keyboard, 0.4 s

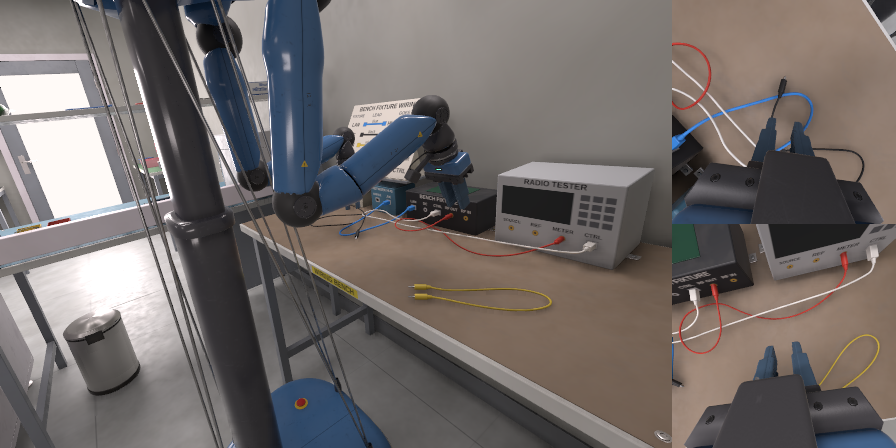R 262 239 759, 33 91 23, 58 0 -82, 24. L 21 314 1066, 3 96 -27, -97 10 22, 24. Base. Camera 403, -4 33 94, 99 11 0

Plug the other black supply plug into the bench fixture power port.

L> d7 f26 s53 k4 e7 j5
